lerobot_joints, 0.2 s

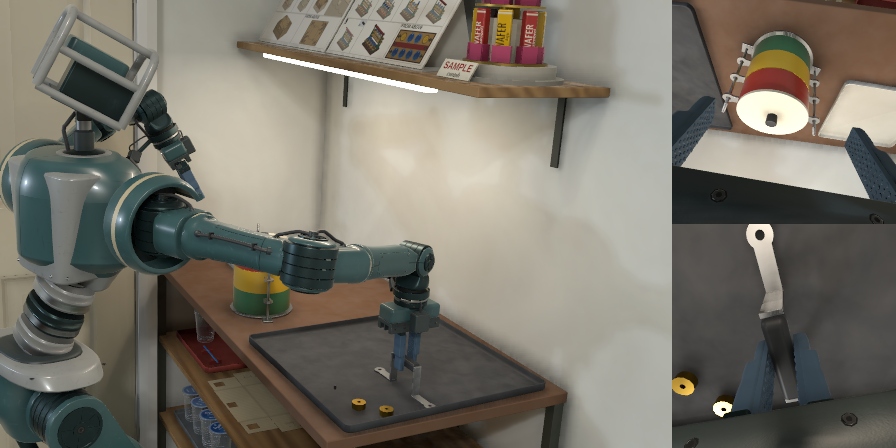R joints 89 80 -99 88 -90 81 -66, 414 -511 59, -1 -1 -100, 96 -27 -1, 17. L joints 108 38 -69 133 -85 94 -108, 338 72 297, 42 -21 -88, 44 90 0, 110. Torso joints 368. Base. Camera -782 -1447 725, 70 67 -26, 70 -71 5
{"right_j1.pos": 89.2, "right_j2.pos": 80.4, "right_j3.pos": -99.2, "right_j4.pos": 88.5, "right_j5.pos": -90.2, "right_j6.pos": 80.9, "right_j7.pos": -66.0, "right_grip.pos": 16, "left_j1.pos": 107.7, "left_j2.pos": 37.7, "left_j3.pos": -69.1, "left_j4.pos": 133.1, "left_j5.pos": -84.7, "left_j6.pos": 94.1, "left_j7.pos": -108.1, "left_grip.pos": 100, "t1.pos": 367.5, "forward.pos": 0.0, "left.pos": 0.0, "turn_left.pos": 0.0}

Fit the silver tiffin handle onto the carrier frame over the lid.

{"right_j1.pos": 90.0, "right_j2.pos": 80.6, "right_j3.pos": -98.5, "right_j4.pos": 88.8, "right_j5.pos": -90.2, "right_j6.pos": 82.2, "right_j7.pos": -65.9, "right_grip.pos": 10, "left_j1.pos": 107.7, "left_j2.pos": 37.7, "left_j3.pos": -69.1, "left_j4.pos": 133.1, "left_j5.pos": -84.7, "left_j6.pos": 94.1, "left_j7.pos": -108.1, "left_grip.pos": 100, "t1.pos": 367.6, "forward.pos": 0.0, "left.pos": -0.1, "turn_left.pos": 0.0}
